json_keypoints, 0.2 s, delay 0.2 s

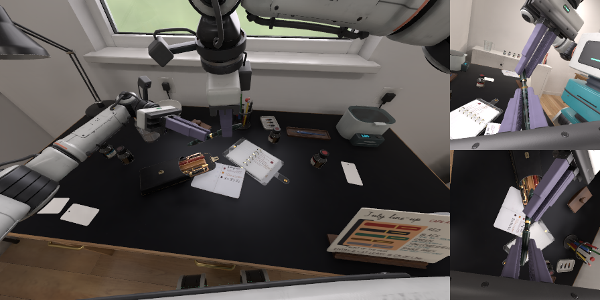R 439 -29 240, 22 -7 -97, 98 -4 22, 14. L 456 32 207, -48 -87 -10, -81 40 42, 12. Base. Camera 149 -5 483, 67 -4 -74, -7 -100 0
{"right": {"points": [412.7, -21.1, 356.7, 421.9, -28.8, 236.0, 455.3, -30.0, 243.5]}, "left": {"points": [513.3, 137.0, 218.6, 442.8, 38.7, 213.8, 469.1, 25.8, 200.3]}, "base": [0.0, 0.0, 0.000]}

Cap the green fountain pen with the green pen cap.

{"right": {"points": [413.0, -15.7, 354.1, 429.1, -23.7, 235.0, 448.6, -24.4, 239.4]}, "left": {"points": [513.3, 137.1, 218.7, 447.9, 36.3, 211.3, 464.2, 28.3, 202.9]}}
